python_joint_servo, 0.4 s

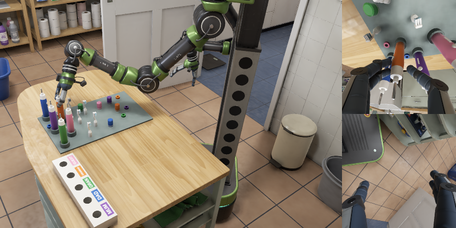R joints -1 -48 138 0 -109 0, 184 -219 760, 36 0 -93, 93 0 36, 126, tips 0 -75 146, 12 74 147, -12 74 147. L joints 11 35 85 -42 -102 -87, 687 416 947, 37 10 -92, -37 93 -5, 32, tips 0 25 145, 12 -24 146, -12 -24 146. Torso joints 566. Base. Camera 103 1579 1806, 6 -80 -59, -99 -12 6
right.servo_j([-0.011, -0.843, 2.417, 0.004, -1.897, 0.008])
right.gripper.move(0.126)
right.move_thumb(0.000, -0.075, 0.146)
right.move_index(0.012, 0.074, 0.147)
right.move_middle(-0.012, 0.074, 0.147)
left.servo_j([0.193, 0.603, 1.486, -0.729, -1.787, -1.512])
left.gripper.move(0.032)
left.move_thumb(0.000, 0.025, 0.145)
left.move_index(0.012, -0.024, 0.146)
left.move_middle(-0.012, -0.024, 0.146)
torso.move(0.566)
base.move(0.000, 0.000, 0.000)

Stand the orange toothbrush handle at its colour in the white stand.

left.gripper.move(0.020)
left.move_thumb(0.000, 0.019, 0.146)
left.move_index(0.012, -0.019, 0.147)
left.move_middle(-0.012, -0.019, 0.147)
